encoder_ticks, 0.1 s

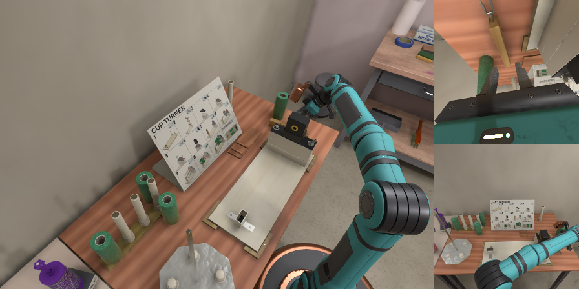R joints 78 1 100 31 70 -77, 297 -607 127, 50 -8 -86, 17 99 1, 37. Base. Camera 383 361 948, 19 -63 -76, -95 -31 2
2938,2057,3190,2397,2843,1172,37,0,0,2048

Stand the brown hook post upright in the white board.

2952,2066,3236,2457,2796,1102,37,0,0,2048
